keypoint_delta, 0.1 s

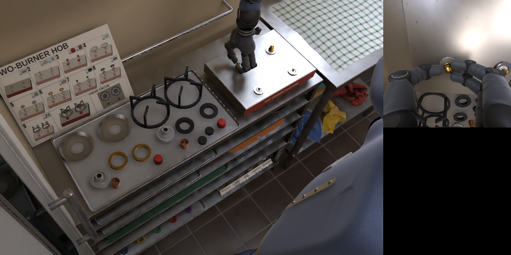R 230 1148 1010, 0 100 0, 57 0 -82, 14, tips 0 -19 158, 15 17 160, -15 17 160. Base. Camera 1229, 4 85 53, 100 -4 0

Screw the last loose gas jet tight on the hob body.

R500500500493500487505500512i500500500m500500500 B500500500
